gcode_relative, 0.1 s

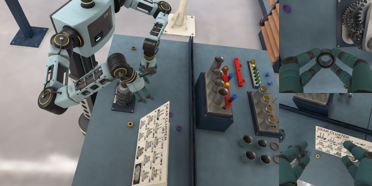R 503 -218 1357, 37 34 -86, 66 -75 -1, 70, tips 19 -43 130, 19 43 131, -19 43 131, -19 -42 131. L 371 76 1095, 0 1 -100, -95 -32 0, 20, tips 19 18 130, 19 -18 130, -19 -17 130, -19 18 130. Base. Camera 711 -687 2113, -25 49 -83, 87 50 3

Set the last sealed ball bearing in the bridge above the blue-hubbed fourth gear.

T1 G91 G1 X0.0 Y0.0 Z0.0 A0.0 B0.0 C0.0 S70.1
T2 G91 G1 X-14.3 Y-23.8 Z2.2 A-0.1 B0.1 C-6.7 S5.1
